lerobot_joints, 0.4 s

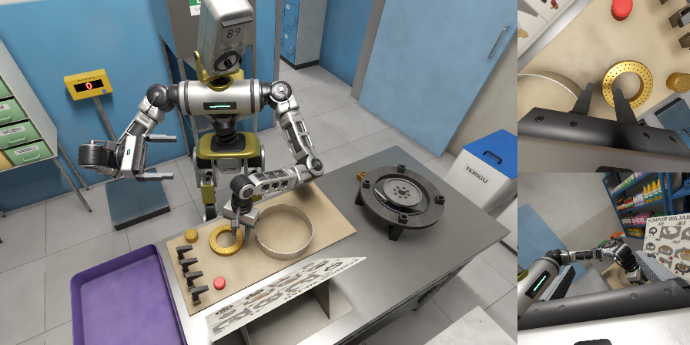R joints 45 36 -10 105 -57 80 -22, 410 -118 402, -6 99 -10, 96 3 -28, 110. L joints 54 21 -59 97 -129 99 34, 468 62 90, 16 -8 -98, -44 -90 0, 37. Torso joints 471. Base. Camera 1018 111 946, -70 2 -71, 4 100 -1
{"right_j1.pos": 44.5, "right_j2.pos": 36.3, "right_j3.pos": -9.8, "right_j4.pos": 104.9, "right_j5.pos": -57.0, "right_j6.pos": 79.8, "right_j7.pos": -22.4, "right_grip.pos": 100, "left_j1.pos": 54.2, "left_j2.pos": 21.2, "left_j3.pos": -58.8, "left_j4.pos": 97.1, "left_j5.pos": -128.7, "left_j6.pos": 99.2, "left_j7.pos": 33.8, "left_grip.pos": 34, "t1.pos": 470.9, "forward.pos": 0.0, "left.pos": 0.0, "turn_left.pos": 0.0}

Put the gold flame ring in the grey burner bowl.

{"right_j1.pos": 44.5, "right_j2.pos": 36.3, "right_j3.pos": -9.8, "right_j4.pos": 104.9, "right_j5.pos": -57.0, "right_j6.pos": 79.8, "right_j7.pos": -22.4, "right_grip.pos": 100, "left_j1.pos": 54.1, "left_j2.pos": 19.4, "left_j3.pos": -60.3, "left_j4.pos": 94.2, "left_j5.pos": -129.5, "left_j6.pos": 97.0, "left_j7.pos": 31.5, "left_grip.pos": 34, "t1.pos": 471.0, "forward.pos": 0.0, "left.pos": 0.0, "turn_left.pos": 0.0}
